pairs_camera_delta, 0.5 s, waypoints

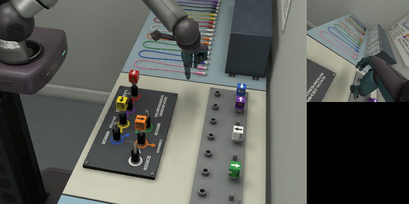R 126 -110 1356, 7 79 61, 30 -60 74, 53, tips 14 13 124, 24 81 125, 6 81 125, -10 40 66, -21 39 60. Base. Camera 915, 0 -77 -64

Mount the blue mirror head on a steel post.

position x=+82 y=+10 z=+6 rotation rx=+6.5 ry=+28.7 rz=+33.5 thumb thumb_x=+0 thumb_y=+0 thumb_z=+0 index index_x=+0 index_y=+0 index_z=-1 middle middle_x=+0 middle_y=+0 middle_z=+0 ring ring_x=+0 ring_y=+0 ring_z=+0 little little_x=+0 little_y=+0 little_z=+0 | base forward=+0 left=+0 turn_left=+0.0
